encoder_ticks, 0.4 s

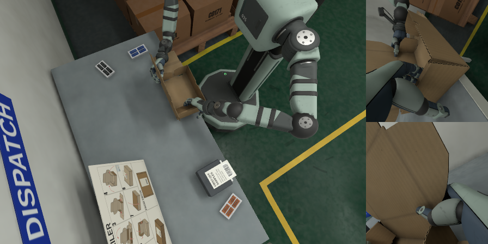R joints 72 34 47 84 -53 0 -15, 537 -32 74, 5 100 -7, 100 -4 5, 0, tips 18 41 102, 20 50 105, 5 49 105, -9 47 102. L joints 80 64 81 116 33 5 -134, 461 173 41, 36 3 -93, -15 99 -2, 68, tips 13 -3 106, 18 -83 105, 4 -84 106, -11 -86 102. Torso joints 722. Base. Camera 691 459 977, -16 -26 -95, -89 45 3
2863,2437,2582,3000,1444,2053,1877,0,18,41,102,20,50,105,5,49,105,-9,47,102,2956,2773,2968,3364,2419,2102,523,68,13,-3,106,18,-83,105,4,-84,106,-11,-86,102,722,0,0,2048

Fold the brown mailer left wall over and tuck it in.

2858,2436,2579,2997,1453,2050,1883,0,17,71,81,16,29,94,4,36,99,-9,41,100,2945,2764,2951,3319,2365,2064,379,63,13,-5,106,17,-78,106,4,-84,106,-11,-83,102,721,0,0,2048
